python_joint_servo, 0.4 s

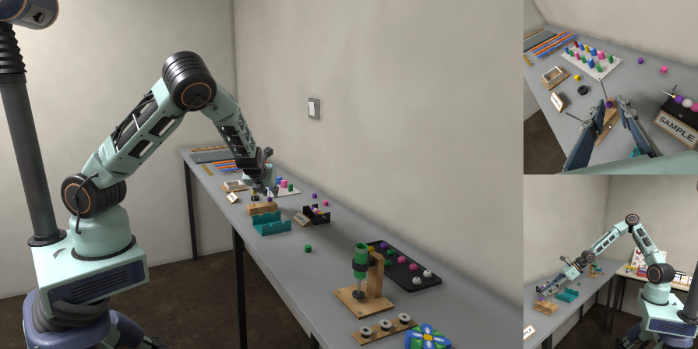R joints 55 44 58 121 124 3 1, 607 71 87, 61 46 -64, 62 -79 2, 27. Torso joints 320. Base. Camera -106 -868 516, 56 77 -30, 81 -59 -3
arm.servo_j([0.956, 0.765, 1.009, 2.106, 2.167, 0.055, 0.013])
arm.gripper.move(0.027)
torso.move(0.320)
base.move(0.000, 0.000, 0.000)

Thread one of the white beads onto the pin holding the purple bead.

arm.servo_j([1.173, 0.547, 1.175, 2.146, 2.281, -0.038, 0.182])
